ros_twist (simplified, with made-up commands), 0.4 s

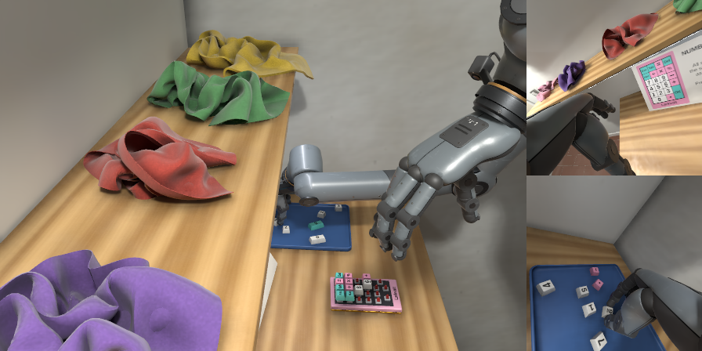R 467 -620 23, 0 0 -100, 21 -98 0, 4, tips 16 31 124, 25 59 125, 6 44 73, -13 40 65. L 500 0 393, 0 0 -100, -100 0 0, 96, tips 17 13 122, 29 -106 123, 6 -107 125, -18 -107 121. Camera 825 399 715, -27 -84 -47, -95 32 -3

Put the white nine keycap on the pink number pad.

right_twist: {linear: {x: 0.000, y: 0.004, z: 0.035}, angular: {x: 0.00, y: 0.00, z: 0.07}}
right_gripper: {position: 0.001}
right_thumb: {thumb_x: 0.000, thumb_y: 0.000, thumb_z: 0.000}
right_index: {index_x: 0.000, index_y: 0.000, index_z: 0.000}
right_middle: {middle_x: 0.000, middle_y: 0.000, middle_z: 0.000}
right_ring: {ring_x: 0.000, ring_y: 0.000, ring_z: 0.000}
left_twist: {linear: {x: 0.000, y: 0.000, z: 0.000}, angular: {x: 0.00, y: 0.00, z: 0.00}}
left_gripper: {position: 0.096}
left_thumb: {thumb_x: 0.000, thumb_y: 0.000, thumb_z: 0.000}
left_index: {index_x: 0.000, index_y: 0.000, index_z: 0.000}
left_middle: {middle_x: 0.000, middle_y: 0.000, middle_z: 0.000}
left_ring: {ring_x: 0.000, ring_y: 0.000, ring_z: 0.000}
